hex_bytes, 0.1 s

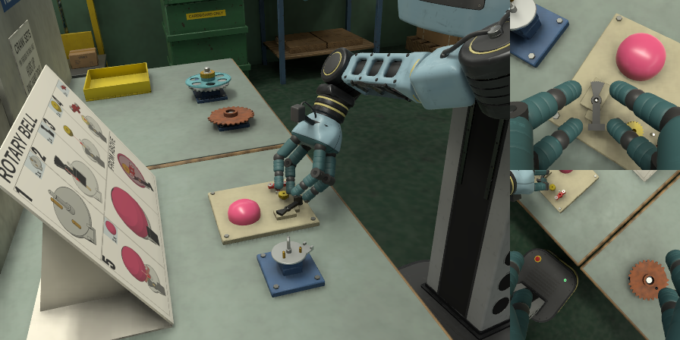R 28 144 1012, -21 90 -38, -88 0 48, 112, tips 19 -66 131, 19 66 131, -19 66 131, -19 -66 131. L 42 424 694, -46 77 -44, -69 0 72, 22, tips 19 19 131, 19 -19 131, -19 -19 131, -19 19 131. Base. Camera 480, -3 48 87, 100 6 0

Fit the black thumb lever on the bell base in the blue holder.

8008008008008008000008008008008008008008008008008008008007F380280B800800800CE7800800800800800800800800800800800800800800800
